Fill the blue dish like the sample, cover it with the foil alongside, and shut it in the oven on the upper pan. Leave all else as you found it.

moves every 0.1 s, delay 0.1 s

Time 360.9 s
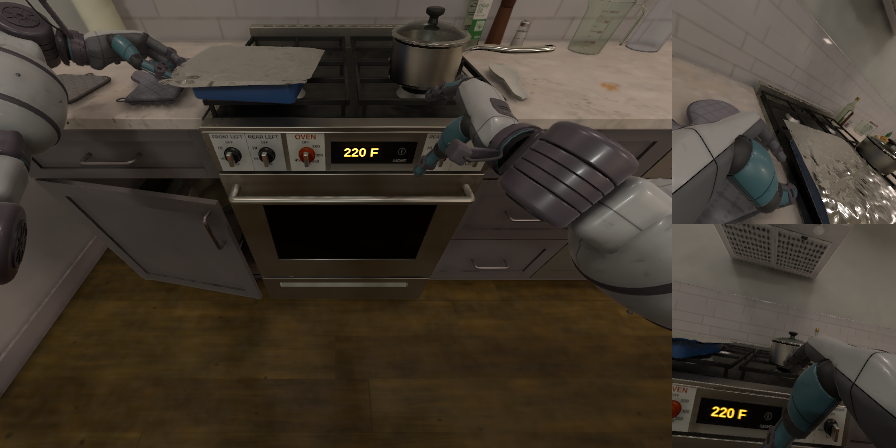C548 R545565364470570564524440577119t521486652i533629654m509629654e651590263 L404562427588546487488496401023t521472653i522412655m509446593e378570303 E500549

R512528500506502494500t500508502i500489501m500488500e509504476
R517542499509502491500t500510501i500490500m500490500e511509464
R521550499511502489500t500511501i500490500m500490500e510511458
R522555499512502489500i500490500m500489500e508513458
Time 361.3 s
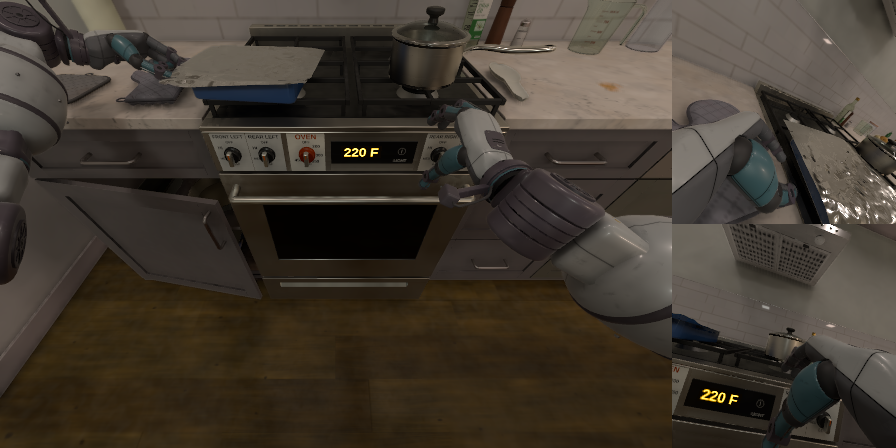C548 R550577364478566571519431570099t521495653i534615655m509614654e654592254 L404562427588546487488496401023t521472653i522412655m509446593e378570303 E500549

R522555499512503489500i500490500m500489500e504513462
R522556499512503488500t500502498i500490500m500489500
R522554500512502488500t500505499i500489500m500490500
R520553502511502489500t500508500i500489500m500490500e494518474
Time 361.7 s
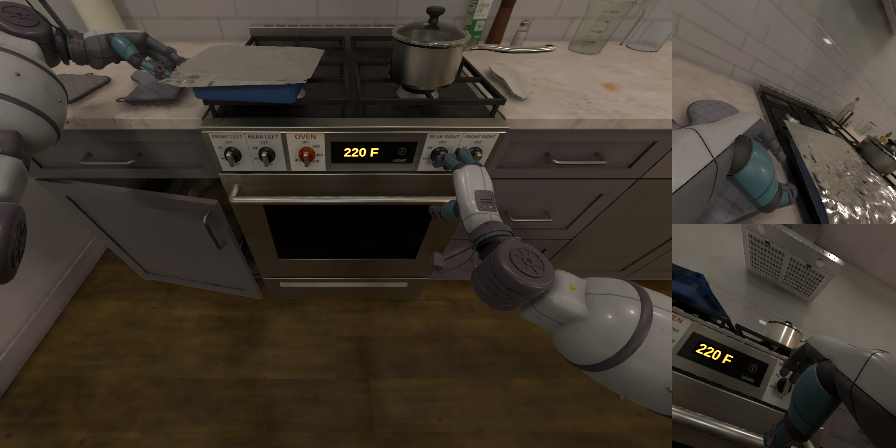C548 R560600364491555583509418556077t521503654i534602655m509600655e656597237 L404562427588546488488496401023t521472653i522412655m509446593e378570303 E500549

R518549507509502490500t500510500i500489500m500495500e491518483
R512538515506502493500t500511500i500495500m500495500e488519495
R506527522503501497500t500510500i500496500m500496500e487519505
R502518526502500499500t500510500e487516512
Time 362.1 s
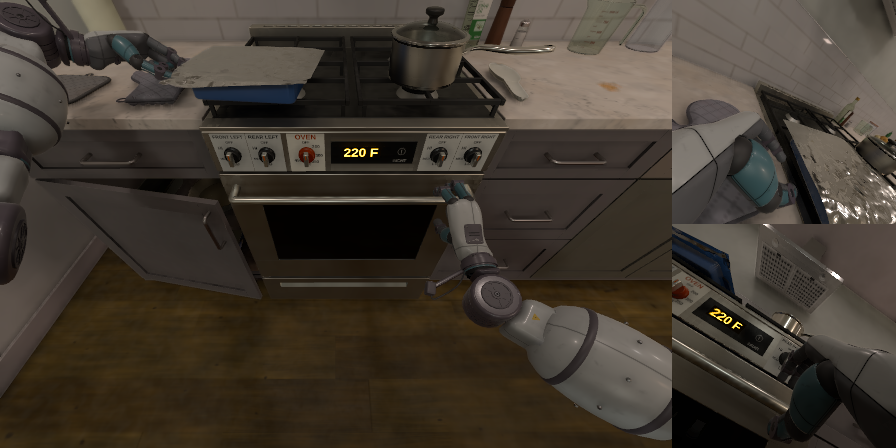C548 R567618369499546589500411546056t521515653i534591655m509592654e653605230 L404562427588546488488496401023t521472653i522412655m509446593e378570303 E500549

R500514525t500505500i500499500m501500500
R499511523t501507499i500496499m500496499
R500509520t500501500i500499500m500499500
R500506512t500503500i500501500
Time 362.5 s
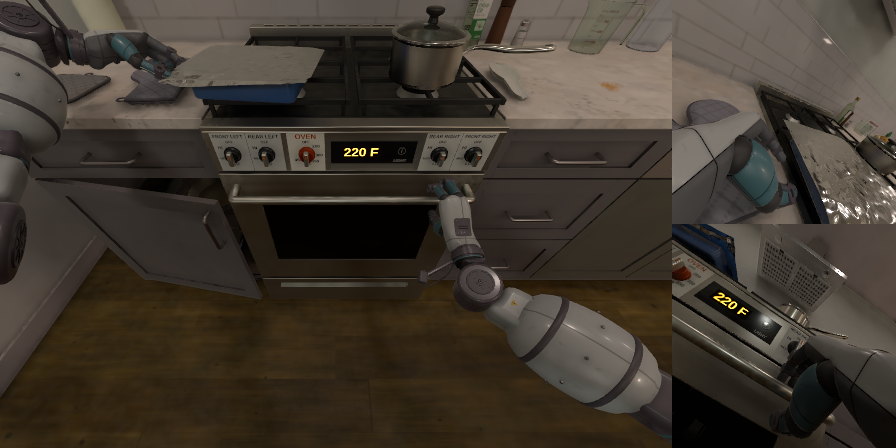C548 R567623379499545589499411545043t522524653i534588654m509588654e647612235 L404562427588546487488496401023t521472653i522412655m509446593e378570303 E500549

Rt500506500i500498500m500499500
Rt500503500i500501500m500501500
hold
Rt500501500i500499500m500499500
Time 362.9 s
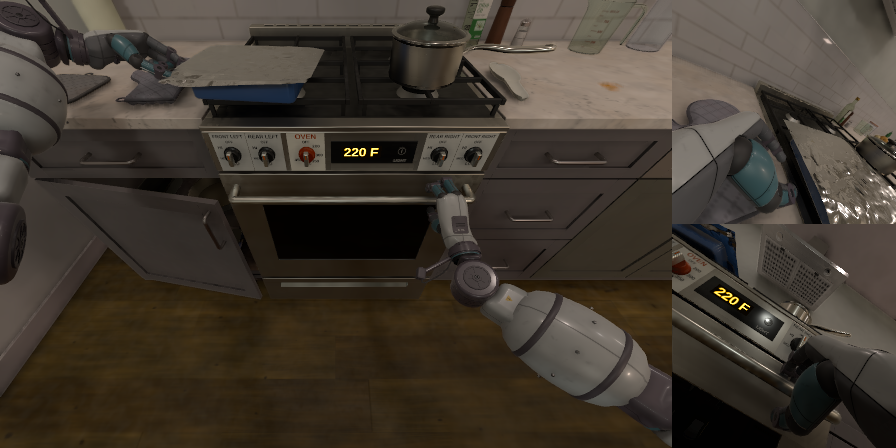C548 R567624381499545589500411545040t522528653i534588655m509588654e645613236 L404562427588546487488496401023t521472653i522412655m509446593e378570303 E500549

Rt500505500i500495500m500495500
hold
Rt500505500i500495500m500495500
Rt500504500i500495500m500495500
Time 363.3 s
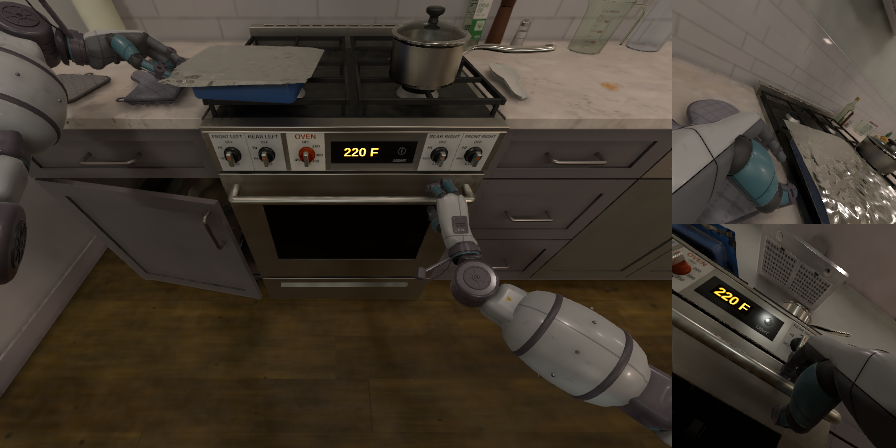C548 R567624381499545589500411545032t522532653i534584655m509584654e645613236 L404562427588546487488496401023t521472653i522412655m509446593e378570303 E500549

Rt499504500i500495500m500495500
Rt499504500i500495500m500495500
Rt500504500i500495500m500495500
Rt500504500i500495500m500495500
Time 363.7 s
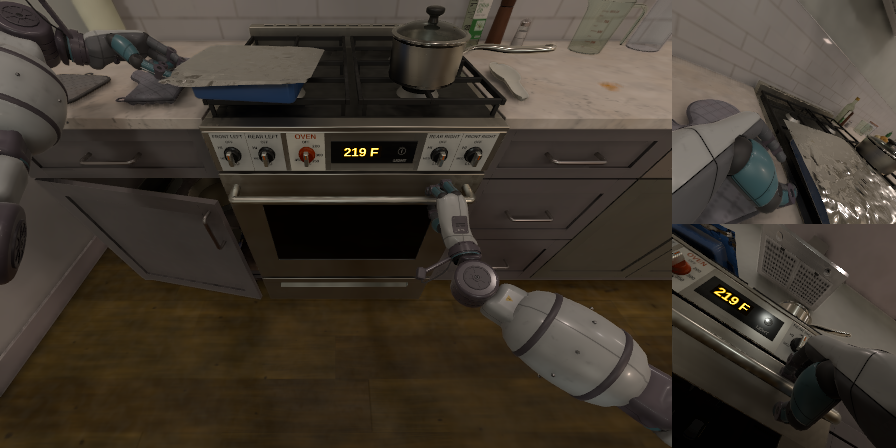C548 R567624381499545589500411545020t521537653i534578655m509578654e645613236 L404562427588546487488496401023t521472653i522412655m509446593e378570303 E500549

Rt500504500i500495500m500495500
Rt500505500i500495500m500495500
Rt500505500i500495500m500495500
Rt500505500i500499500m500495500
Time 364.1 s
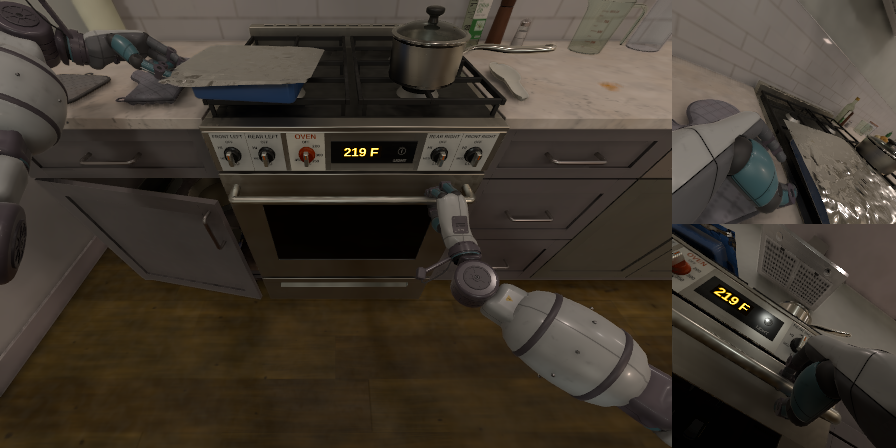C548 R567624381499545589500411545009t522542653i534572655m509571654e645613236 L404562427588546487488496401023t521472653i522412655m509446593e378570303 E500549

Rt500505500m500495500
Rt500505500m500495500
Rt500505500m500497500
R500501499t500502499i500497499m500499499
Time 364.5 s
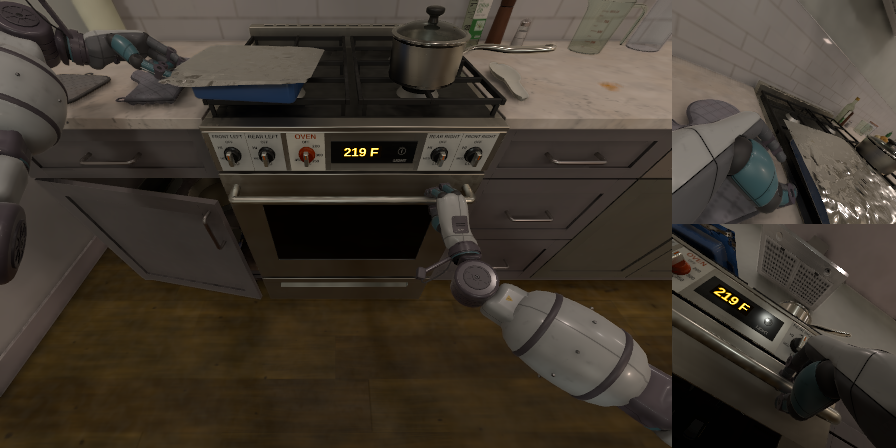C548 R567624381499545589500411545000t522548653i534572655m509565655e645613236 L404562427588546487488496401023t521472653i522412655m509446593e378570303 E500549

R500502494t501514495i498491497m499494496
R500502488501500500500t503525489i497485494m499488493
R500503481502500500500t504530485i496480492m498483490e505497489
R500505473503500500500i497481493m498484491e507495484
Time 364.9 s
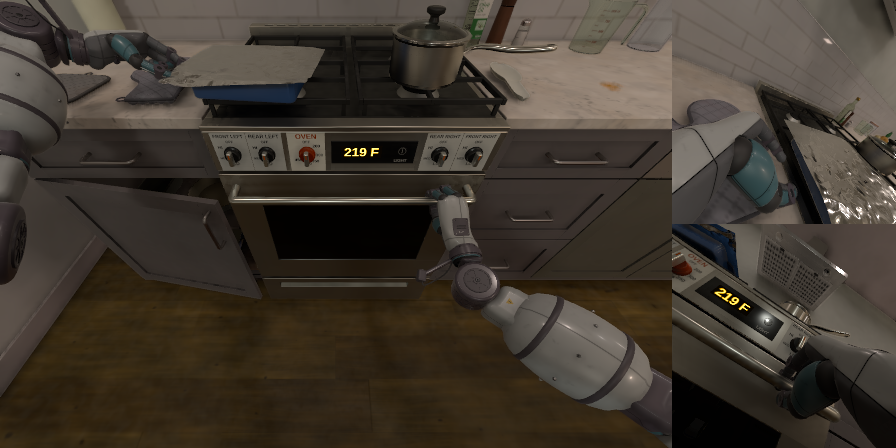C548 R568625379499545589500411545000t522553652i534573655m510566654e646613234 L404562427588546487488496401023t521472653i522412655m509446593e378570303 E500549

R499508461503500500500e509494476
R499511452504500499500e510494469
R500515446505500499500t503526487e510494466
R501519445505500500500e509494466
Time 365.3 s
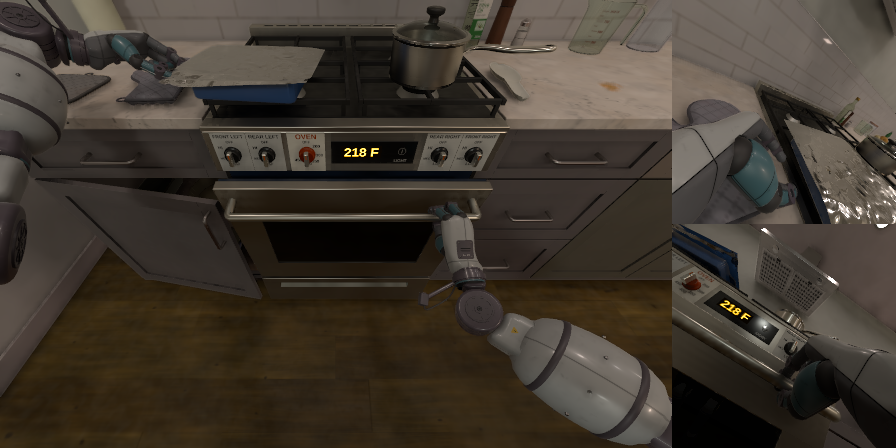C548 R567628366499540592500408540000t522554651i534571654m506564653e649612227 L404562427588546487488496401023t521472653i522412655m509446593e378570303 E500549

R501522445505500500500e507494468
R501524447505501499500e505495471
R501526449505501499500t503528487i496484494m501488494e502497473
R501528450505500499500e500498475
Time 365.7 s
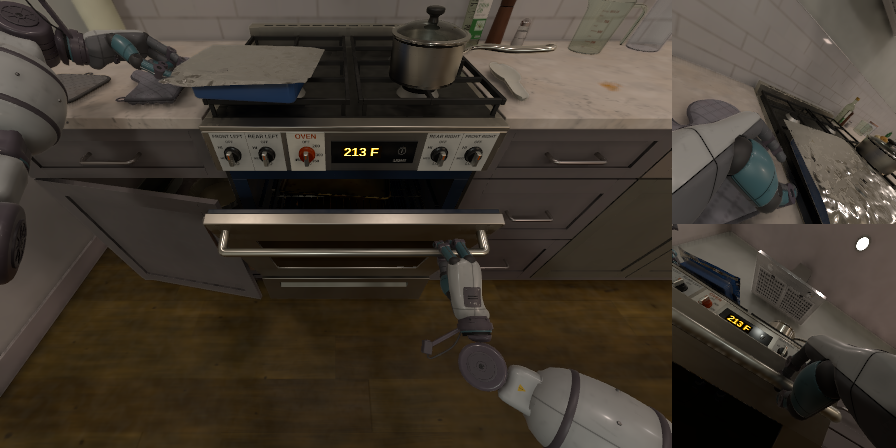C548 R568636345499533594500406533000t522553651i534570654m506563652e652609215 L404562427588546487488496401023t521472653i522412655m509446593e378570303 E500549

R501530451505500500500e498501477
R501532453504501500500e496503479
R501534455504501500500
R501535456505500499500
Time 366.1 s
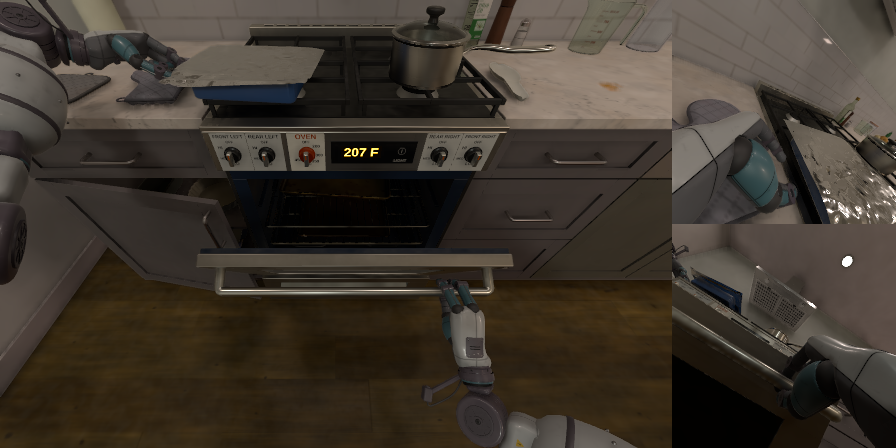C548 R568648326499526597500403526000t522554651i533569654m507561652e651610205 L404562427588546487488496401023t521472653i522412655m509446593e378570303 E500549

R501538457505500499500
R501539460504500500500t503529486m501491495
R500540462504501500500
R500541463505501500500t502528486i498487495m500492496
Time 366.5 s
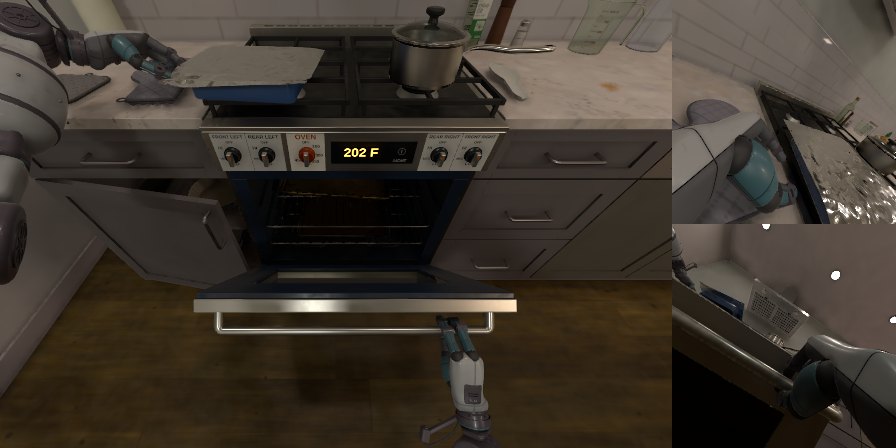C548 R568664310499519598500402519000t523554651i533568653m508561652e646615198 L404562427588546487488496401023t521472653i522412655m509446593e378570303 E500549

R500543465505500500500
R500544467504500500500
R499546469504500499500
R499547470504500499500m500493496
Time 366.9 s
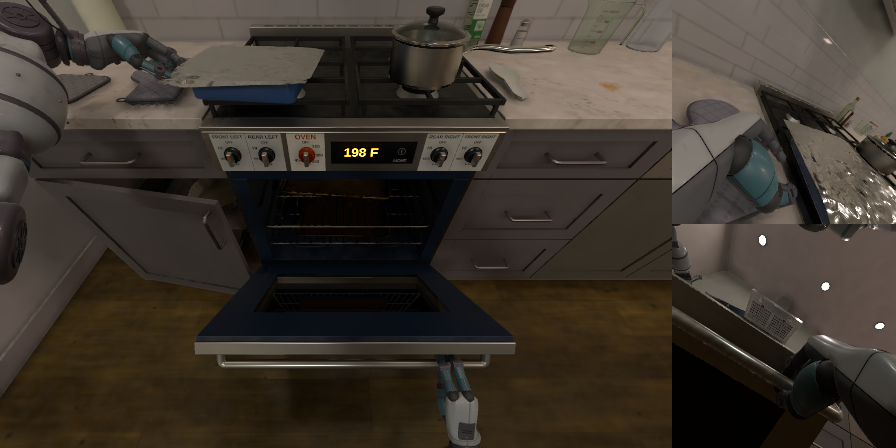C548 R568681297499511599500401511000t523554651i534568653m508560652e637623194 L404562427588546487488496401023t521472653i522412655m509446593e378570303 E500549

R499548472504500500500
R499548474503501500500
R499547476503501500500
R499545479503500500500i497489496
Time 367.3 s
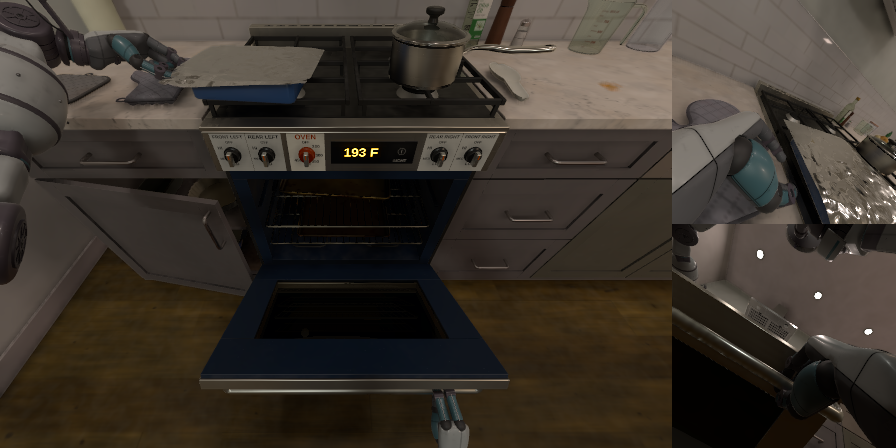C548 R568701287499503600500400503000t524554651i534567653m509560652e623635193 L404562427588546487488496401023t521472653i522412655m509446593e378570303 E500549

R499540482502500500500
R498535484501501499500
R498529486501501499500t502527487i498486495m498491495
R499523488500500500500m498491494
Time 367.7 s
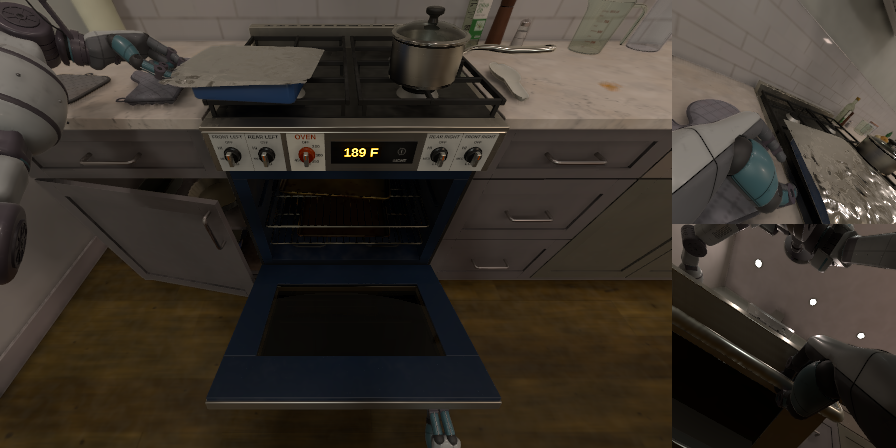C548 R568717283499497600500400497000t523554651i533567653m509560652e607645198 L404562427588547487488496401023t521472653i522412655m509446593e378570303 E500549

R499513490
hold
Rm501493496
hold
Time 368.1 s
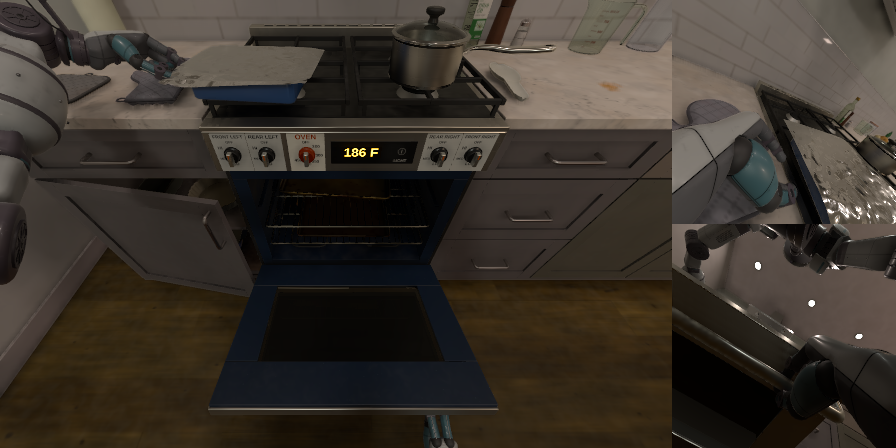C548 R568722282498496600500400496000t523553651i534566653m506557650e599649201 L404562427588546487488496401023t521472653i522412655m509446593e378570303 E500549

R500500500500500500500
hold
hold
hold
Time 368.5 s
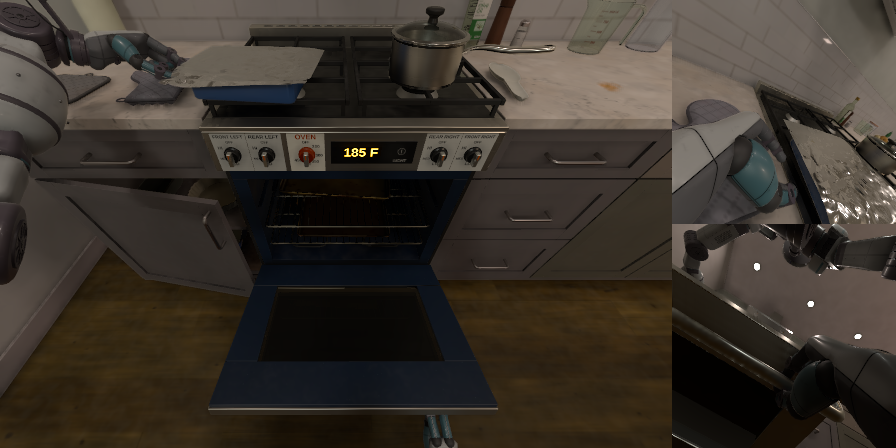C548 R568722283498495600501400495000t523554651i534566653m507557650e598649202 L404562427588546487488496401023t521472653i522412655m509446593e378570303 E500549

R500500500500500500500
hold
hold
hold
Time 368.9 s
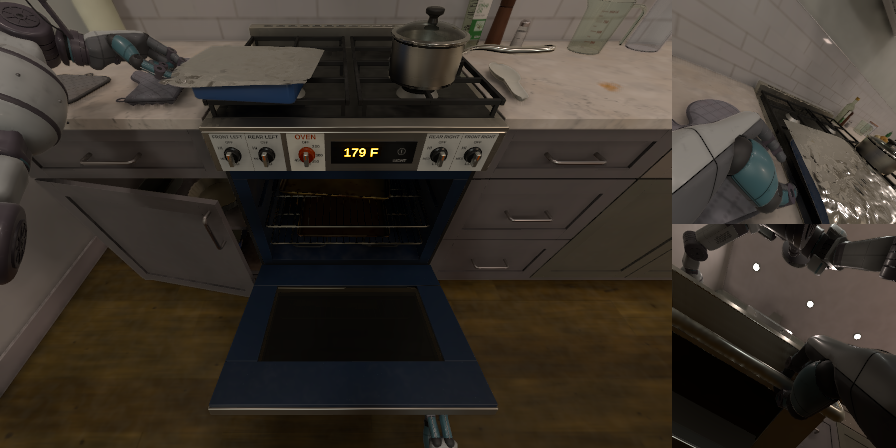C548 R569722283498494600501400494000t523554651i534567653m507557650e598649202 L404562427588546487488496401023t521472653i522412655m509446593e378570303 E500549

Rt502526488
Rt501512495i499494498m500497499
Rt501499500i500501500m499501500
Rt501499500i500501500m499501500
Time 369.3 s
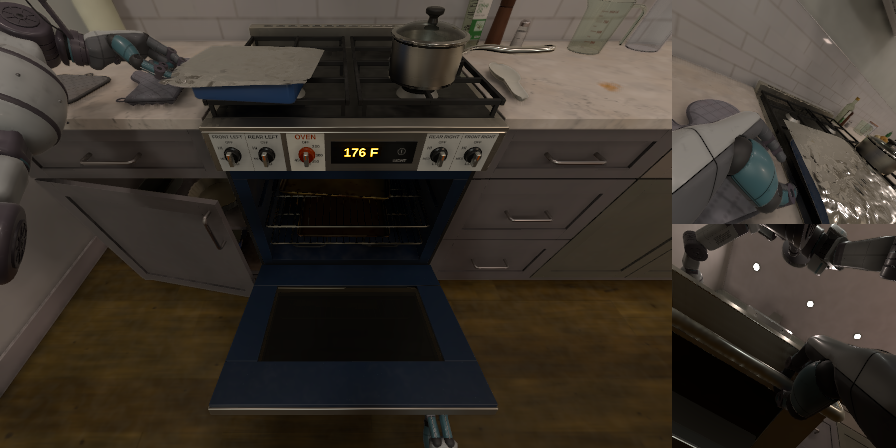C548 R569722283498495600501400495000t523553651i534567654m507558651e598649202 L404562427588546487488496401023t521472653i522412655m509446593e378570303 E500549

Rt500499499i500501500m500502500
Ri500501500m500502500
Rt499499500i500501500
Rt499495501i500505500m500506501
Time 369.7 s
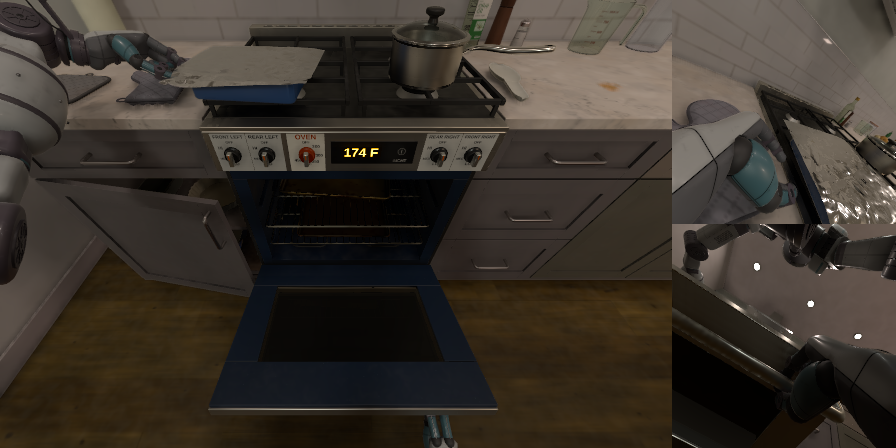C548 R568722283498495600501400495000t524551651i534569654m506559650e598649202 L404562427588546487488496401023t521472653i522412655m509446593e378570303 E500549

Rt498487502i500509501m501514503
Rt498481502i500513501m502519504
Rt499486501i500511501m502517503
Rt500493500m502516502
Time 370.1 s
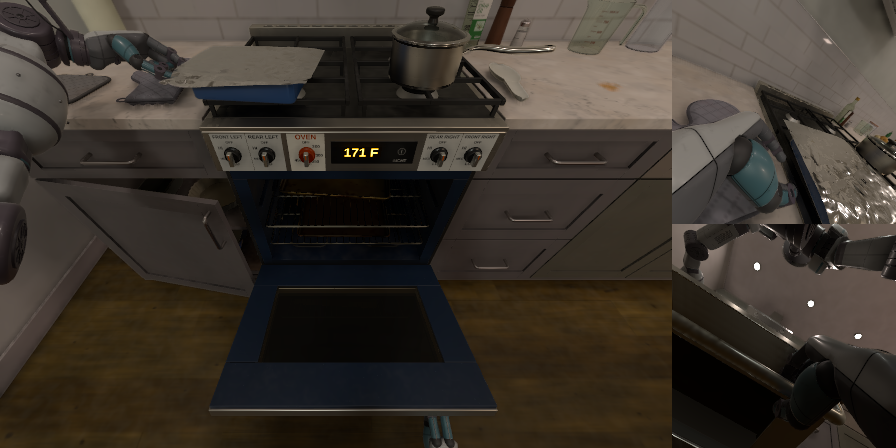C548 R569722282498495600501400495020t521535653i534580655m507571653e598649202 L404562427588546487488496401023t521472653i522412655m509446593e378570303 E500549

Rm502516502
Rm502517502
Rm502516502
Ri499500500m502514502
